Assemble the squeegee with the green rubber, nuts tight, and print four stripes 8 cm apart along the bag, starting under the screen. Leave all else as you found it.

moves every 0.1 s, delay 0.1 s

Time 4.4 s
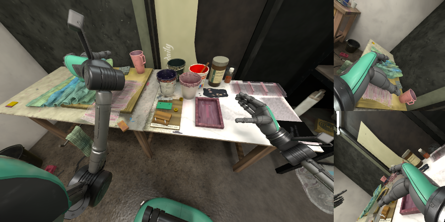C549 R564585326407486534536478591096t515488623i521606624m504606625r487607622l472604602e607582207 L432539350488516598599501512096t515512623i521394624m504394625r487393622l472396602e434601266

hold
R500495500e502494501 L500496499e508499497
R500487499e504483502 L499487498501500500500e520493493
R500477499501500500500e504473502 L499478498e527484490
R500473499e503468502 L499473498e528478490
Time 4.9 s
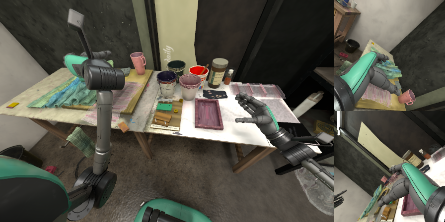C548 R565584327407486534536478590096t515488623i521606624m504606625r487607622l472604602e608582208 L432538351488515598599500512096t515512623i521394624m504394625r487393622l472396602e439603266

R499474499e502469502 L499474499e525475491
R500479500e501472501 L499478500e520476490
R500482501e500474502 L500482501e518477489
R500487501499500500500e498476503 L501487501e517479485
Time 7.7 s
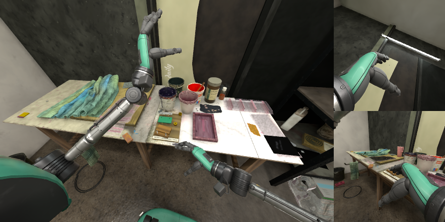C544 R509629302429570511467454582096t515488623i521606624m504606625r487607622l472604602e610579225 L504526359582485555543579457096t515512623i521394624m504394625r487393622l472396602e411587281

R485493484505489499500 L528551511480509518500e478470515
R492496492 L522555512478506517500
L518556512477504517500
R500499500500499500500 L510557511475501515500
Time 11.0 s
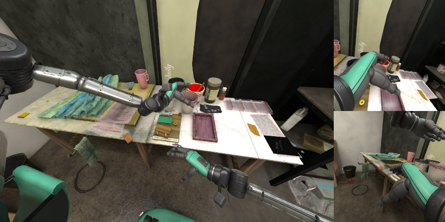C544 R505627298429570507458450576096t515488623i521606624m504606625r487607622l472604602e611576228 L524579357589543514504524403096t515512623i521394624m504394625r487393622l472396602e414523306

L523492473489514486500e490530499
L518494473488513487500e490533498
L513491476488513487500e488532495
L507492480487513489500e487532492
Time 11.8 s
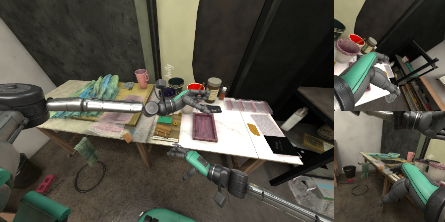C544 R505628298429570507458450576096t515488623i521606624m504606625r487607622l472604602e611577228 L533575338596512473474493404096t515512623i521394624m504394625r487393622l472396602e404549300

L475514505490502504500
L470519509490499507500
L465523512490497510500e482518477
L460527515491495512500e482515476
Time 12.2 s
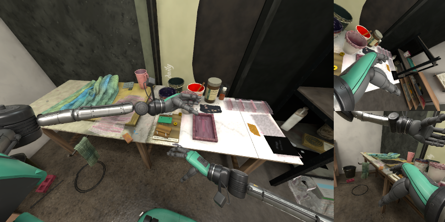C544 R505628298429570507458450576096t515488623i521606624m504606625r487607622l472604602e611577228 L521582341594514470474477406096t515512623i521394624m504394625r487393622l472396602e396557291

L454531518491492514500e482510476
L451530519492490516500e484504478
L449530519492489517500e485501480
L447528519493487517500e487499482
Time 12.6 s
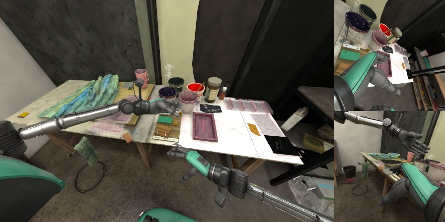C544 R505628298429570507458450576096t515488623i521606624m504606625r487607622l472604602e611576228 L501595348593531479492460408096t515512623i521394624m504394625r487393622l472396602e389559282

L447526517493486517500e488498483
L448521516494486516500e489495485
L451517514496487515500e491494488
L456514512497488513500e493495490
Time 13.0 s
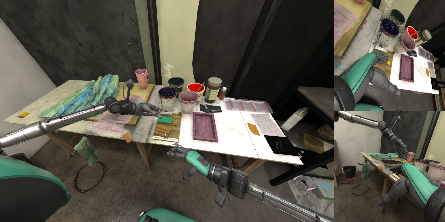C544 R505628298429570507458450576096t515488623i521606624m504606625r487607622l472604602e611577228 L478606355586551492520453414096t515512623i521394624m504394625r487393622l472396602e384557275

L461510511497489511500e494495492
L468507509498491510500e496496494
L474504506499493508500e497497495
L482502504500495506500
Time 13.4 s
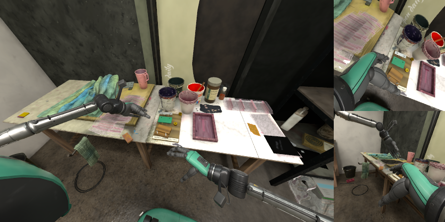C544 R505628298429570507458450576096t515488623i521606624m504606625r487607622l472604602e611577228 L462610360577564502540455420096t515512623i521394624m504394625r487393622l472396602e382555272

L490502502500497503500
L496500501500498501500
hold
hold
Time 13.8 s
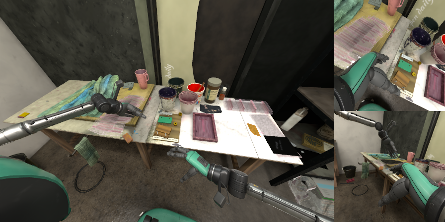C544 R505628298429570507458450576096t515488623i521606624m504606625r487607622l472604602e610577228 L458611361574567506546456422096t515512623i521394624m504394625r487393622l472396602e382555272

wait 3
L500502502500500501500
L500505504501500504500
L499509507502500506500e507517503
L498512510503500509500e510524503
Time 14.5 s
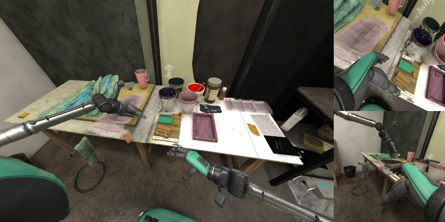C544 R505628298429570507458450576096t515488623i521606624m504606625r487607622l472604602e611577228 L458613362571570506547459422096t515512623i521394624m504394625r487393622l472396602e383558273

L498516513503499511500e515529505
L498517516504497513500e519533506
L498519518504496515500e525536507
L499520518504494517500e531539508
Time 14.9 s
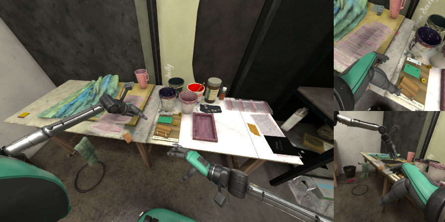C544 R505628298429570507458450576096t515488623i521606624m504606625r487607622l472604602e611577228 L456620367559580511554470421096t515512623i521394624m504394625r487393622l472396602e391571275

L500518517503492519500e537538508
L502517513502491520500e542538508
L505513510501489519500e547535508
L507510506500488519500e550532507
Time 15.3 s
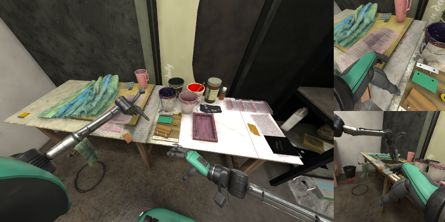C544 R505628298429570507458450576096t515488623i521606624m504606625r487607622l472604602e611577228 L455628374534592518568489427096t515512623i521394624m504394625r487393622l472396602e408587278

L508503502499487520500e553526507
L510496497498486520500e553521506
L512491492498485518500e552515505
L514488487498486516500e549511503
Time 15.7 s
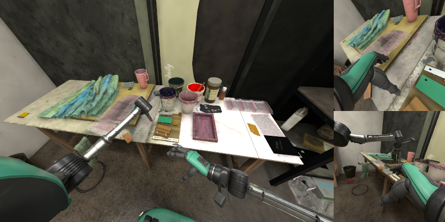C544 R505628298429570507458450576096t515488623i521606624m504606625r487607622l472604602e611576228 L458629373504598519581508441096t515512623i521394624m504394625r487393622l472396602e429596281

L515486485497487514500e545507502
L515486484497488512500e540504502
L514487485498490509500e534501501
L512489487498492507500e526499500
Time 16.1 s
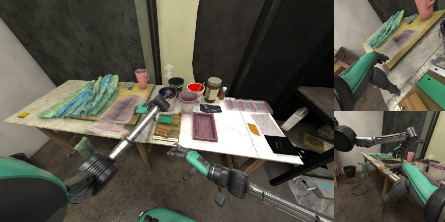C544 R505628298429570507458450576096t515488623i521606624m504606625r487607622l472604602e611576228 L462624368485598514587520454096t515512623i521394624m504394625r487393622l472396602e442598282

L509491490498494505500e518499500
L505495494e510500500
hold
hold
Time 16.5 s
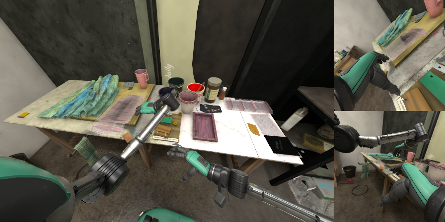C544 R505628298429570507458450576096t515488623i521606624m504606625r487607622l472604602e610576228 L466620363476597510588526461096t515512623i521394624m504394625r487393622l472396602e451597281

hold
L499499499502501496500
L499499499504504492500
L497500499507507487500
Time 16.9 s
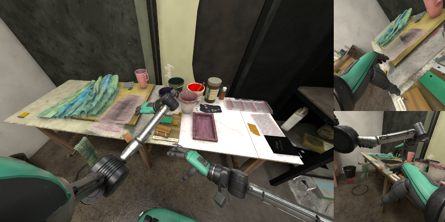C544 R505628298429570507458450576096t515488623i521606624m504606625r487607622l472604602e610576228 L466620363482597513589522460096t515512623i521394624m504394625r487393622l472396602e449599279

L496500498509509483500
L495499498510509481500
L496499498510509481500
L497499498508507485500
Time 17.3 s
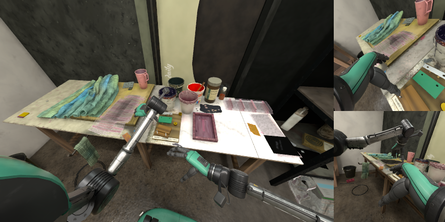C544 R505628298429570507458450576096t515488623i521606624m504606625r487607622l472604602e611576228 L466620363506596526587507451096t515512623i521394624m504394625r487393622l472396602e443603272

L498499499506505490500
hold
hold
hold
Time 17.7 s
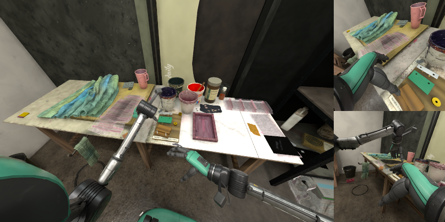C544 R505628298429570507458450576096t515488623i521606624m504606625r487607622l472604602e611576228 L466620363520593531584500446096t515512623i521394624m504394625r487393622l472396602e438605265

hold
R499499502501501500500
R498498505501503500500
R498498509502505500500
R498498512502506499500
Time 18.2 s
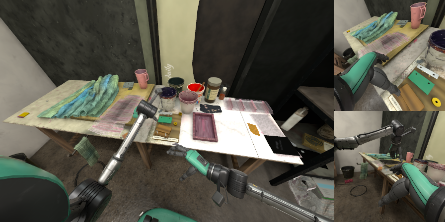C544 R504627300430570511461449577096t515488623i521606624m504606625r487607622l472604602e609579227 L466620363520593531584500446096t515512623i521394624m504394625r487393622l472396602e438605265

R498499514502507498500
R499499514502507497500e490514493
R500502513500507496500e488517489
R500503510499506496500e486518487
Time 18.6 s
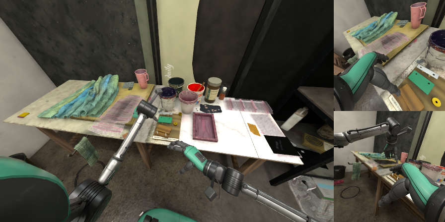C544 R504627306434573519467449580096t515488623i521606624m504606625r487607622l472604602e605585225 L466620363520593531584500446096t515512623i521394624m504394625r487393622l472396602e438605265

R501505507498505496500e485519485 L500500499
R502507503496503496500e484519483
R501507498495500496500e483519482
R500505493496497498500e482517480
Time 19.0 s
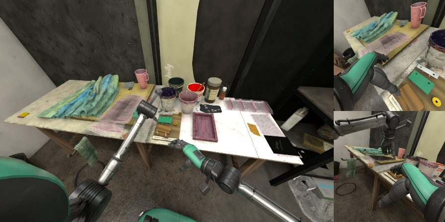C544 R505630308439577517468456584096t515488623i521606624m504606625r487607622l472604602e599592218 L466620363520593531584500446096t515512623i521394624m504394625r487393622l472396602e438605265

R499503490497495500500e482515479
R500501489498494501500e483513480
R500499488500493503500e484511481
R500496488501493504500e486509481
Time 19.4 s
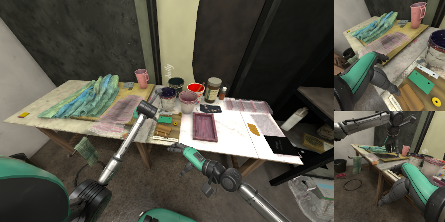C544 R504631303436577509461458582096t515488623i521606624m504606625r487607622l472604602e592598210 L466620363520593531584500446096t515512623i521394624m504394625r487393622l472396602e438605265

R501494489503494505500e487507483
R502494491503495505500e489506486
R501495493503496504500e492504489
R501496495502497503500e494503493
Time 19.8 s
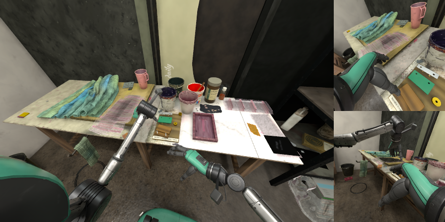C544 R505628299431572507458452577096t515488623i521606624m504606625r487607622l472604602e587600204 L466620363520593531584500446096t515512623i521394624m504394625r487393622l472396602e438605265

hold
R500499499
R500499500
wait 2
B501499501
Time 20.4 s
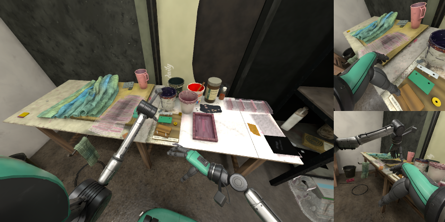C544 R505628298430571507458451576096t515488623i521606624m504606625r487607622l472604602e587600203 L466620363520593531584500446096t515512623i521394624m504394625r487393622l472396602e438605265

B504494504
B509484510
R502500500501500501500 L502500501500500500500 B516472518
B522462524
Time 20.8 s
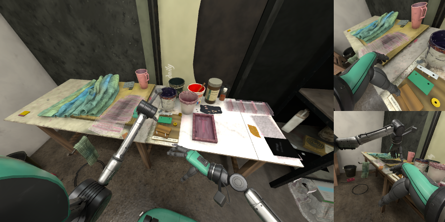C544 R505627298430571507458451576096t515488623i521606624m504606625r487607622l472604602e588600203 L467620363520593532584500446096t515512623i521394624m504394625r487393622l472396602e440605265

R504501501 B528454529
B531449533
B534446537
L500500500 B535444538
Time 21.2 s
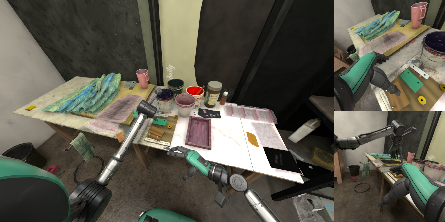C544 R505628298429570507458450576096t515488623i521606624m504606625r487607622l472604602e586600202 L466620363520593531584500446096t515512623i521394624m504394625r487393622l472396602e438605265

B534444537
B532447535
B529453531
B525460526
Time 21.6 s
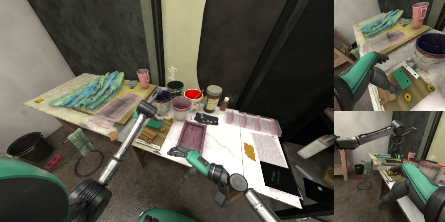C544 R504628298429570507459450576096t515488623i521606624m504606625r487607622l472604602e585600203 L466620363520593531584500446096t515512623i521394624m504394625r487393622l472396602e437605265

B519469520
B512479514
B505490507
hold
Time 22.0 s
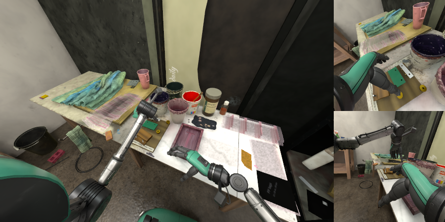C544 R504628298429570507459450576096t515488623i521606624m504606625r487607622l472604602e585600202 L466620363519593531584500446096t515512623i521394624m504394625r487393622l472396602e437605264

hold
hold
hold
hold
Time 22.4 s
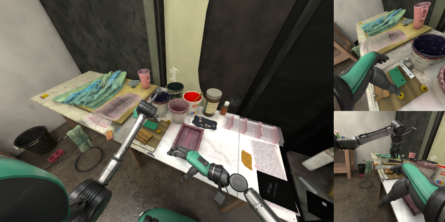C544 R505628298429570507458450576096t515488623i521606624m504606625r487607622l472604602e587600202 L466620363520593531584500446096t515512623i521394624m504394625r487393622l472396602e438605265

hold
hold
hold
Li499500500m500504500
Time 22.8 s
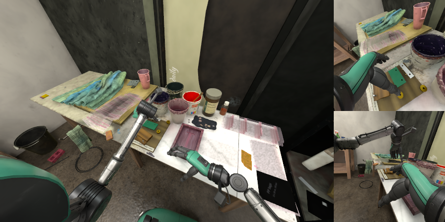C544 R505628298429570507458450576096t515488623i521606624m504606625r487607622l472604602e586600202 L466620363520593531584500446096t515512623i521394624m504394625r487393622l472396602e438605265

Li498500500m500524497r500516501l500505503
Li496500500m501551480r500544493l502529507
Li495500500m502555456r502563465l506558492
Lm502535456r503549448l507560463
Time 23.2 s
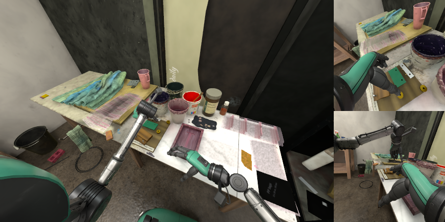C544 R505628298429570507458450576096t515488623i521606624m504606625r487607622l472604602e586600202 L466620363520593531584500446078t515512623i517394624m505443606r488438613l474427609e438605265

Lm501513472r502521456l505534454
Lr501504480l501508465
Lm500502495
L500500500t500499500i499500500r500500495l500500495
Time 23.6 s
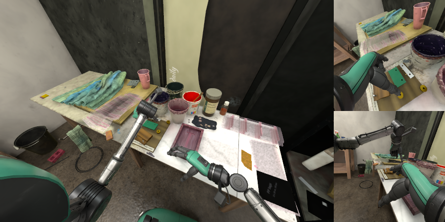C544 R505628298429570507458450576096t515488623i521606624m504606625r487607622l472604602e586600202 L466620363520593531584500446071t515512623i515396624m506456577r490460571l478461561e438605265

L500505502499499500500t500497501i500503501
L501511505498497501500t500498501i500501500m500500499r500500498e499498507
L501519509497495502500i500499500r500500499e497495513
L500526512496494502500e502494515
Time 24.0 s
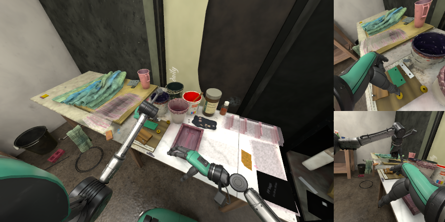C544 R505628298429570507458450576096t515488623i521606624m504606625r487607622l472604602e586600202 L466625365517594530587500450067t515510624i515400625m506457574r490460567l478461560e438604268

L500529513495493502500e510495514
L501529513495493502500e510494516
L502523510496495502500e505493515
L501516507497496502500e501494512
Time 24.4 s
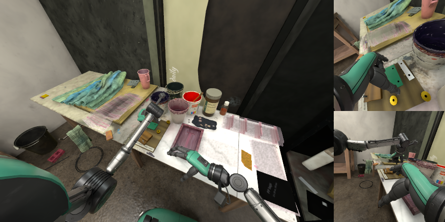C544 R505628298429570507458450576096t515488623i521606624m504606625r487607622l472604602e586600202 L466636370512596525591500458068t515510624i515398625m506457574r490460566l478461560e441603272

L500509503
hold
hold
L500506500
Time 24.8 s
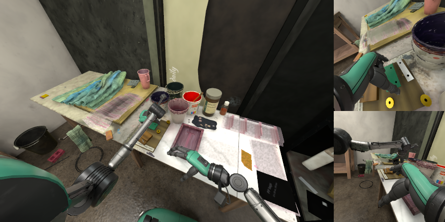C544 R505628298429570507458450576096t515488623i521606624m504606625r487607622l472604602e586600202 L466639371510597524592500460068t515510624i515398625m506457574r490460566l478461560e441601276

L499512501500501499500
L500515500
L500513500
L500512500
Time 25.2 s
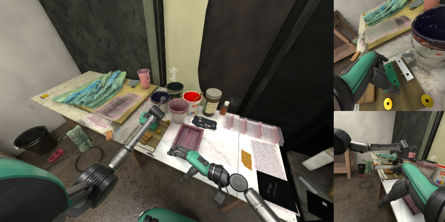C544 R505628298429570507458450576096t515488623i521606624m504606625r487607622l472604602e586600202 L466644371511597523591499459068t515510624i515398625m506457574r490460566l478461560e442601275

L500509500
L500506500
hold
hold
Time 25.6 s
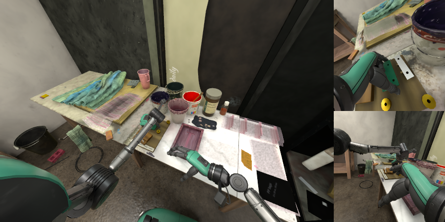C544 R505628298429570507458450576096t515488623i521606624m504606625r487607622l472604602e586600202 L465647371511597524591500459068t515510624i515398625m506457574r490460566l478461560e442602274

hold
L500501500
L500502500
hold
L500502500
hold
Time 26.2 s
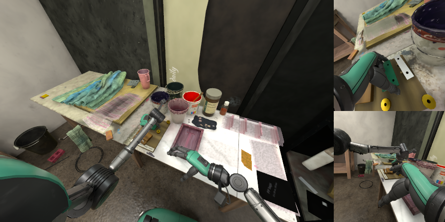C544 R505628298429570507458450576096t515488623i521606624m504606625r487607622l472604602e586600203 L465647371511596524591500459068t515510624i515397625m506457574r490460566l478461560e442602275

Li501498499
Lt500495501i500499500
L500500499501500500500t500493501i500500501
L500499499502500499500
Lt500493501
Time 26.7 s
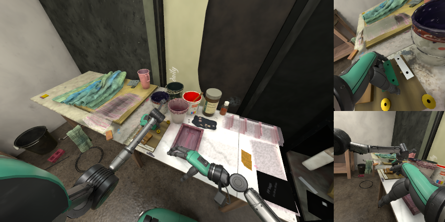C544 R505628298429570507458450576096t515488623i521606624m504606625r487607622l472604602e586600202 L466647371512596525591500459066t515508624i515397624m506457574r490460566l478461560e441602274

L500500500502500499500t500494500i500499500
L500500500501500500500t500496501i500503501
L500500500499500501500t500492501i500508502m500500498r500500498l501499498
L500500501498500501500t500486502i500515503m500500497r500500497
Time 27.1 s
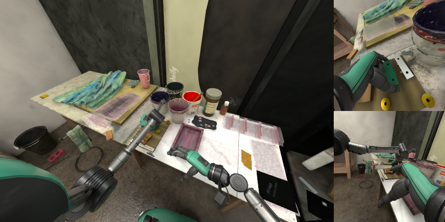C544 R505628298429570507458450576096t515488623i521606624m504606625r487607622l472604602e586600202 L466647371512596526591499459062t516505624i515398625m506457574r490460566l478461560e441602274

L500501500498500501500t500485502i500514503m500500497l501499497
L500501500498500501500t500485501m500500497r500500497
Lt500485501m500500497r500500497l501500498
Li500513502m500500497r500500497l500500498
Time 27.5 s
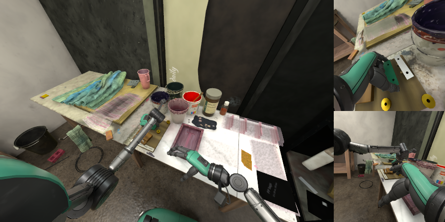C544 R505628298429570507458450576096t515488623i521606624m504606625r487607622l472604602e586600202 L466647371511597524591499459059t516503625i515400626m506457570r490460563l479460557e442602275

Lm500500497r500500497l500500498
L499500500
L499496500m500500497r500499497l500499498
L500490500
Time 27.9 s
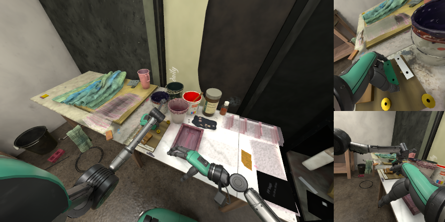C544 R505628298429570507458450576096t515488623i521606624m504606625r487607622l472604602e586600202 L466647371511597523591499459059t516502624i515401626m506457567r490460560l479460554e442602275

L500481499m501500497r500499498l500499498
L498475496
L491480482500503500500m500499498r500499498l500499498e482504488
L484490467500506500500e469508473
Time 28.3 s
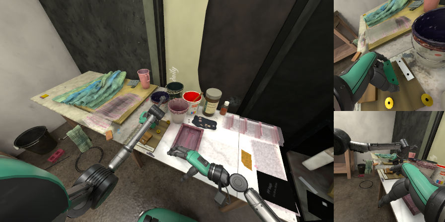C544 R505628298429570507458450576096t515488623i521606624m504606625r487607622l472604602e586600202 L465639370511597524591499459058t516502624i515401626m507456564r490459557l478459552e439602273

L479498457500508500500e463508462
L478502455500508500500m500499499r499498499e463505458
L480504457500508500500e465501459
L483504462500507501500e468497463
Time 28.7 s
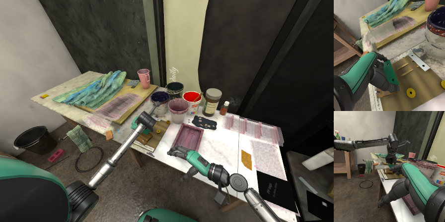C544 R505628298429570507458450576096t515488623i521606624m504606625r487607622l472604602e586601202 L457638352514596522586499449059t515502624i515401626m506455563r490457556l478458551e424605256

L487503471500505501500
L490502480500504500500
L495501490
hold
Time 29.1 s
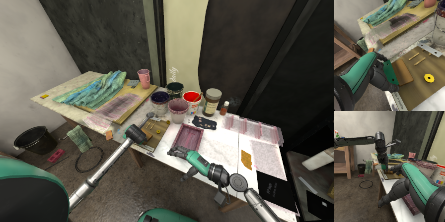C544 R505628298429570507458450576096t515488623i521606624m504606625r487607622l472604602e586601202 L452639341515596522582500443059t515502624i515401626m506455562r490457556l478458551e416603247

hold
L501501501498500501500
L501502501496499502500
L501503502495499502500
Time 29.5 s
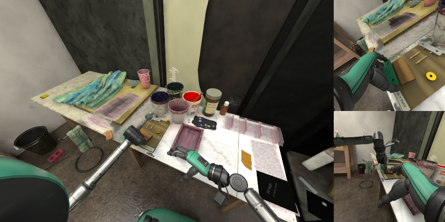C544 R505628298429570507458450576096t515488623i521606624m504606625r487607622l472604602e586600202 L452640341515597520582499443059t515502624i515401626m506455562r490457556l478458551e417603248

L501503502496499502500
L501504502
L501503501499500501500
L500501501
